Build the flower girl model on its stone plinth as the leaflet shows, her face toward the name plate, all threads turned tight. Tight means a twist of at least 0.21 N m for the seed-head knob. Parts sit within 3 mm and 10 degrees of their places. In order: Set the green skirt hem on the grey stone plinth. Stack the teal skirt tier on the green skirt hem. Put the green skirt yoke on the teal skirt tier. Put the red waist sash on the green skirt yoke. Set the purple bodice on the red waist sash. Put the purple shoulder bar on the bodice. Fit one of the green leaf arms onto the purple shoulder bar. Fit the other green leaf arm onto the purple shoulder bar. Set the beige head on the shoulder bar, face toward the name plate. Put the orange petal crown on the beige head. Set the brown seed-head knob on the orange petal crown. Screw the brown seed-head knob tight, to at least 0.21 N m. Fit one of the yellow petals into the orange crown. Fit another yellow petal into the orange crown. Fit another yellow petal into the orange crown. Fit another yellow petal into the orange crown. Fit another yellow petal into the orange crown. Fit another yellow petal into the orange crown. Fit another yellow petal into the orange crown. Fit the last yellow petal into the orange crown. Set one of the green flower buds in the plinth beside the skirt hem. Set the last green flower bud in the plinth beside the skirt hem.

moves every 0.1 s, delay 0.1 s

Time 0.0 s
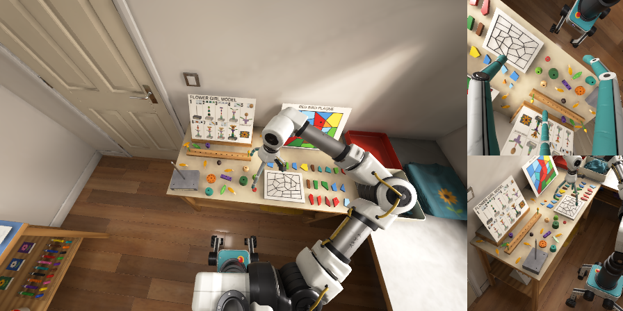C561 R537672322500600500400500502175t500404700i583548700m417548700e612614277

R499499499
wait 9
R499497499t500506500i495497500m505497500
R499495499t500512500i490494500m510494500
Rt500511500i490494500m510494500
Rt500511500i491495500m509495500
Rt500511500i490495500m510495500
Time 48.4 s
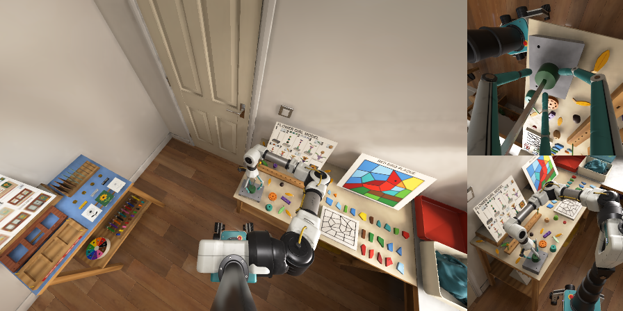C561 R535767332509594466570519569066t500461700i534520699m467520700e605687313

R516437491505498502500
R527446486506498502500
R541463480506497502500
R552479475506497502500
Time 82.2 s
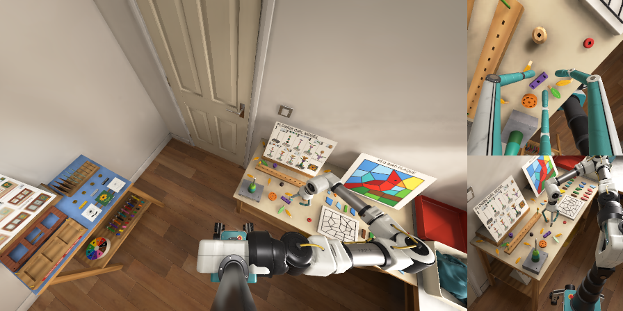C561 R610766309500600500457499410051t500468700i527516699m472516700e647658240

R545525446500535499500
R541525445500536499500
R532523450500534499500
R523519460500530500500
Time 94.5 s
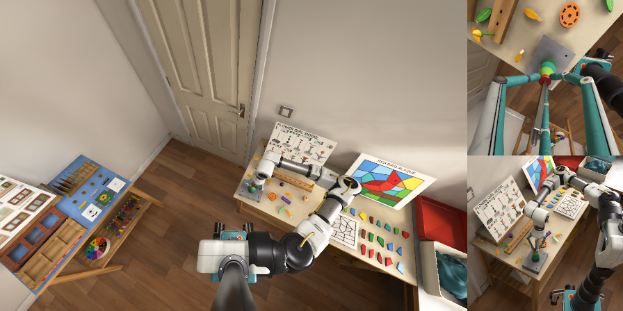C561 R536750332492599508463504407023t500482699i515509699m484510699e625672299

Rt500504499i494497498m507496498
Rt500501500i500500501m500500501
Rt500499500i501500500m499500500
Rt500498500i501501500m499501500
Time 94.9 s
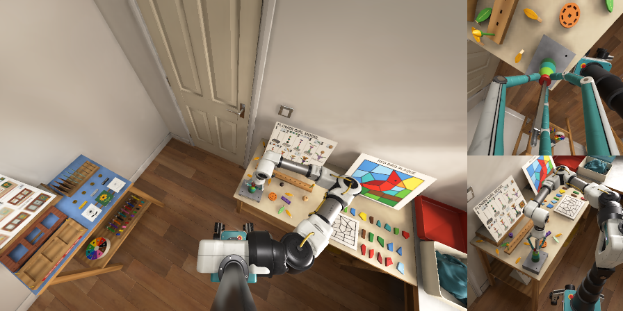C561 R536750332492599508463504407025t500481699i516510699m483510700e625672299

Ri502501499m499501499
Rt500498500i502501500m498501500
Rt500495500i505503500m495503500
Rt500495500i505503501
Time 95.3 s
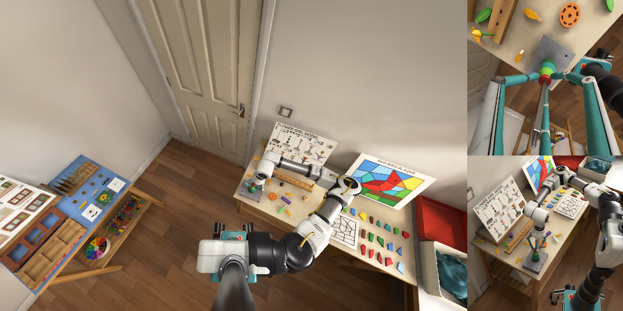C561 R536750332492599508463504407030t500479699i518511699m481511700e625672299

hold
Rt500498501m499500500
hold
Rt500499500i501500500
R499492499
R499481499
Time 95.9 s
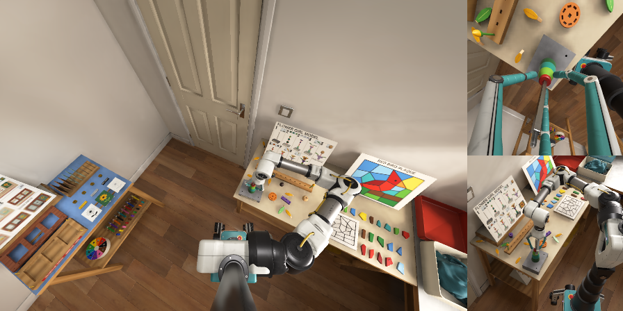C561 R535750331492599508463504407040t500473700i523513700m477513700e625672299

R499464500500502500500
R500446501499507500500
R503434505498513500500e503471501
R509429510497519500500e504468499
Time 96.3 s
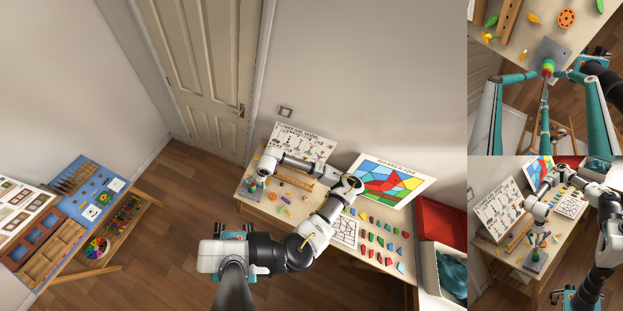C561 R536736332492599508458504409041t500473699i523513700m477513700e625668300

R517432518497522500500
R525438526496524499500
R533449535496525499500
R540462543496526499500
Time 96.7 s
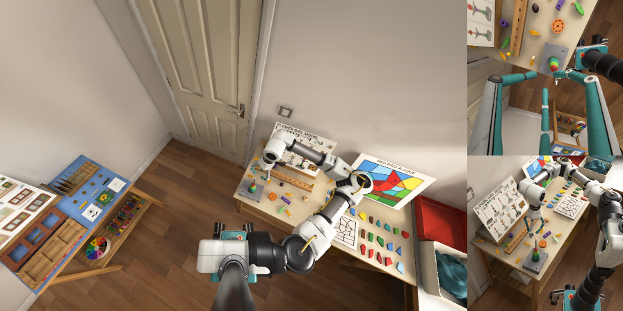C561 R543714340494600506435501424041t500473699i523513700m477513700e626657300

R545478548497527499500
R548494550498527498500
R548510549498526498500
R546525547498525498500
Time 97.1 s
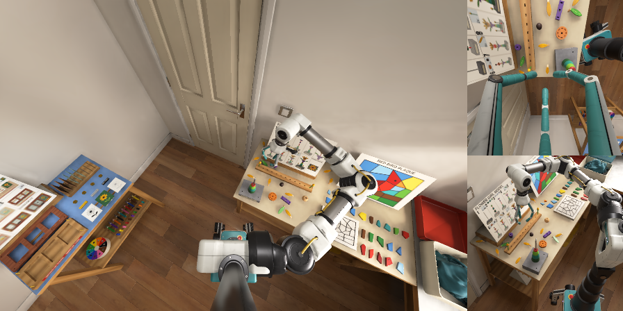C561 R559707357496600503414498449041t500473699i523513700m477513700e627654298

R542538543498524498500
R537548538499523497500
R531555533500519497500e496515505
R526561527501512498500
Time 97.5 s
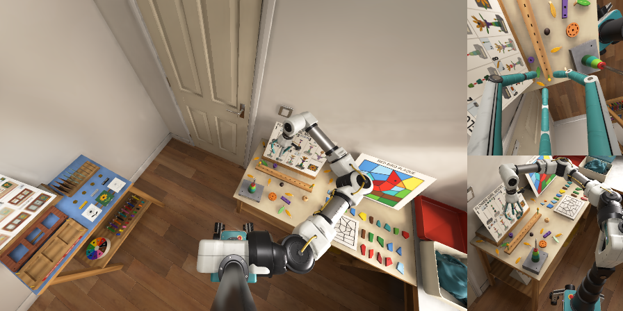C561 R574721372499600500403499477041t500473699i523513700m477513700e626658299

R521565522501506499500
R517568517
R513570513
R510571510
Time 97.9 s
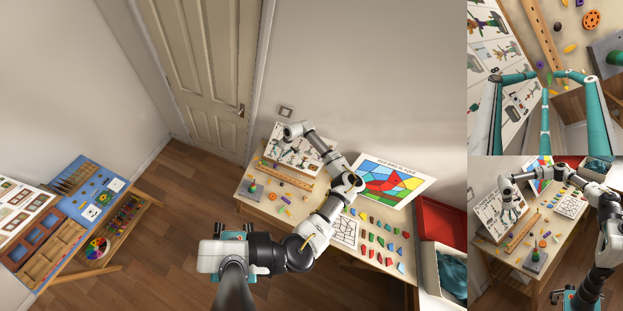C561 R582744380500600499401499485041t500473699i523513700m477513700e624664301

R506567506
R503559503
R501545501
R500530499
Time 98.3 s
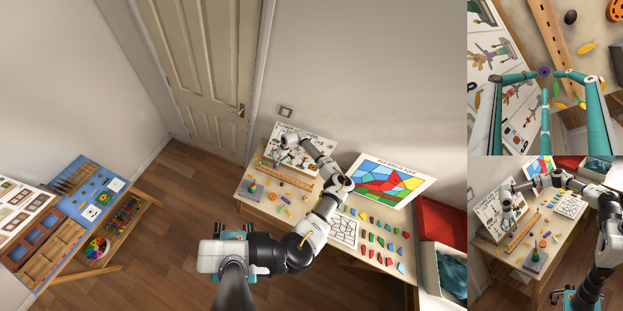C561 R585768382500600500401500485041t500473699i523513700m477513700e621674302

R500516499
R499506499
hold
hold
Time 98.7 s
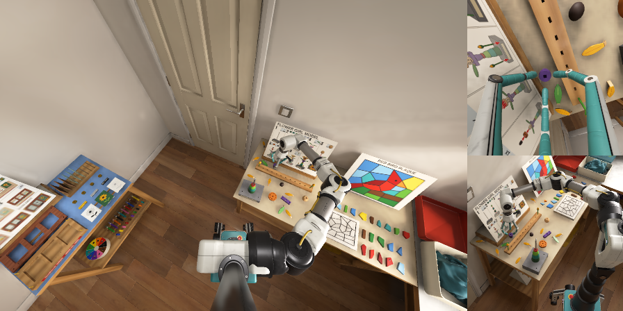C561 R585774382500600500401500485041t500473699i523513700m477513700e620678303

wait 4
R499510498
R499520498
R499523498
R500517500
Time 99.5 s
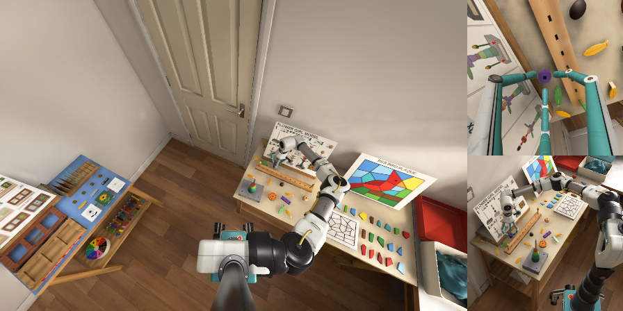C561 R585777382500600500401500485041t500473699i523513700m477513700e619680303

R499509499
hold
hold
R499499499
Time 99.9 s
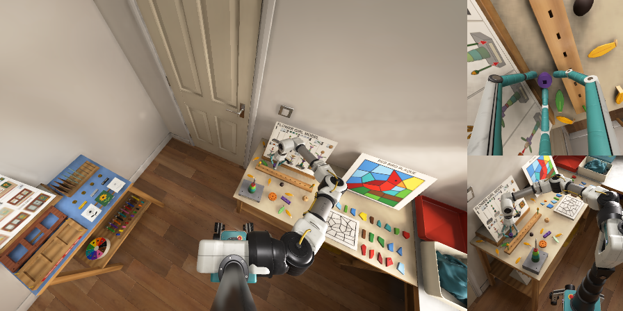C561 R585782382500600500401500485041t500473699i523513700m477513700e618682303

hold
Rt500502500i497499500m503498500
Rt500505500i495498500m505497500
Ri496498500
Rt500505500i496497500m504498500
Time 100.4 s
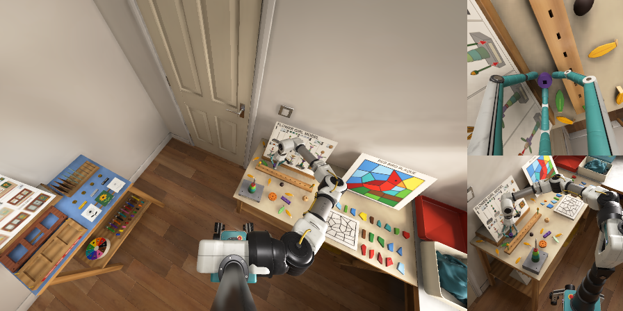C561 R585782382500600500401500485033t500477699i520512700m481511700e618682303

Rt500501500i499499500
Rt500504499i493496498m507496498
Rt500509497i488493495m512493495
Rt500511497i486492495m514492495
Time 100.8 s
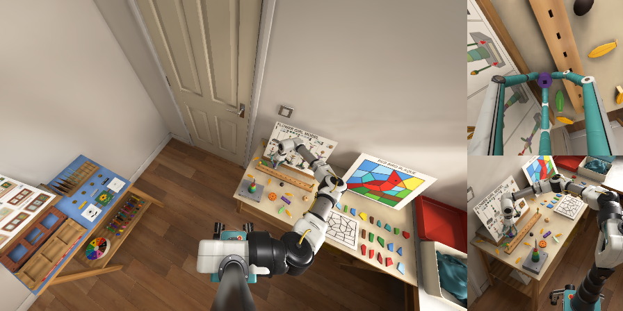C561 R585782382500600500401500485029t500478699i518511700m483510700e618682303

Rt500510497
hold
hold
R499492498500497499500
R497483496500493499500
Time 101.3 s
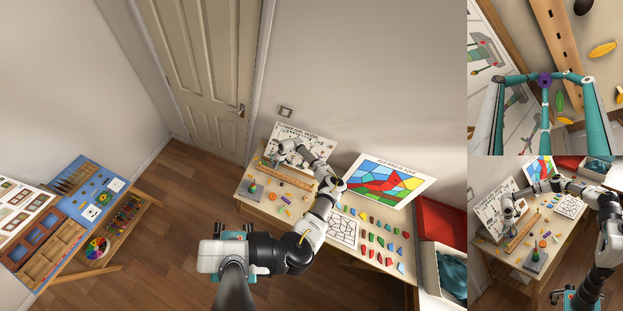C561 R585782382500600500401500485028t500479699i518510699m483510699e618682303

R487465487500479500500
R477451477500465500500
R468441468500458500500e517473489
R464438464500458500500e515472490
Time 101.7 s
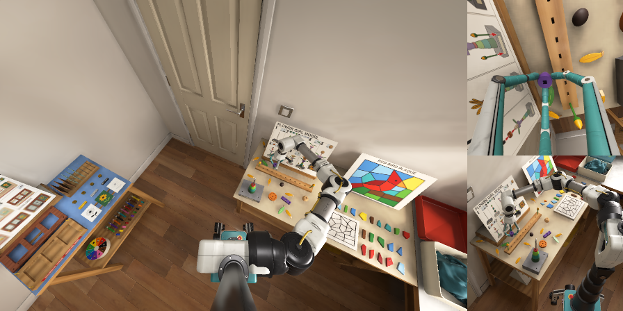C561 R581772378500600501407500463028t500479699i518510699m483510699e621677301

R462438462499460500500
R462439461499461500500
R462439460499462500500
R461440460499462500500
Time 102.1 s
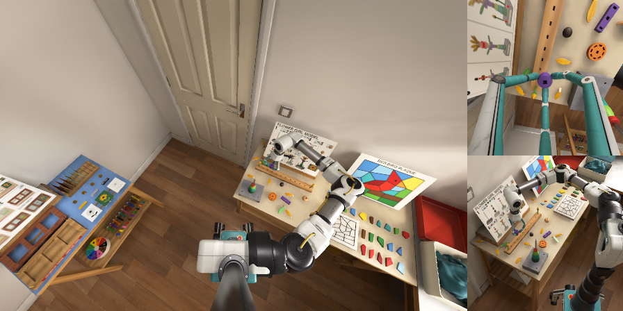C561 R569751366500600502437501422028t500479699i518510699m483510699e626668298

R460441460499463500500
R459442459499462500500
R459443458498462499500m512491495
R458444458499461499500e490479513
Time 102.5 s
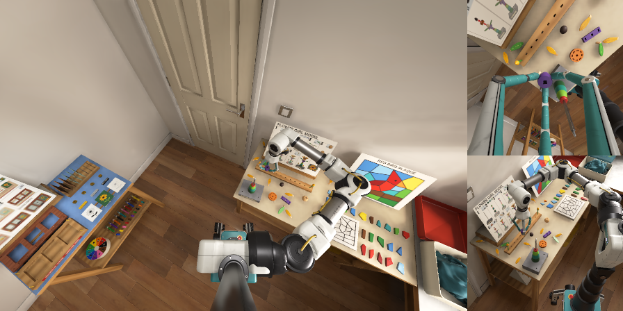C561 R555730352500600502479502402028t500479699i518510699m483510699e626661299

R458448457499459500500e488478514
R459454458499458500500
R468471466499463500500
R478488478499471500500
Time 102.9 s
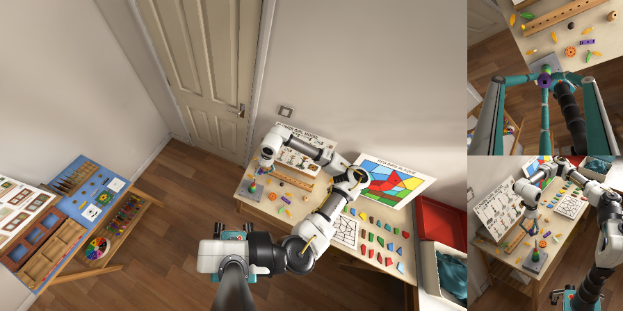C561 R541712337500600501529501404028t500479699i517510699m483509699e622653305

R488502489499481500500
R495508494499489500500
R498507497
Rm513493496
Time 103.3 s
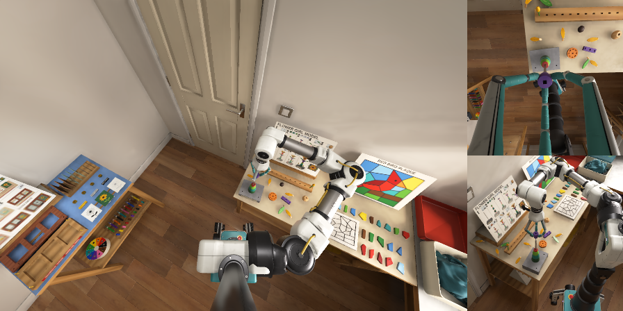C561 R536710331500600501555500416028t500479699i517510699m483509699e619653308

hold
hold
hold
hold
hold
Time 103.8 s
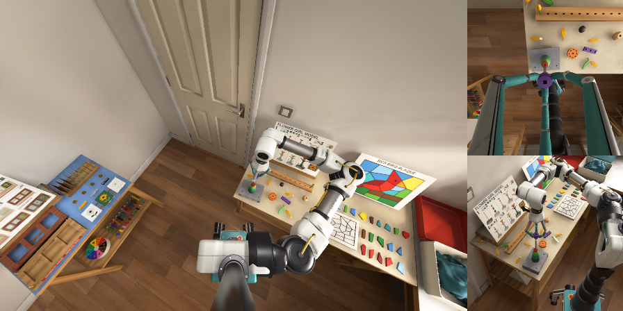C561 R535711331500600500556500417028t500479699i518510699m483510699e619653308

R498503500498501501500
R498506501497502501500
R499509500
R499510500
R499512499
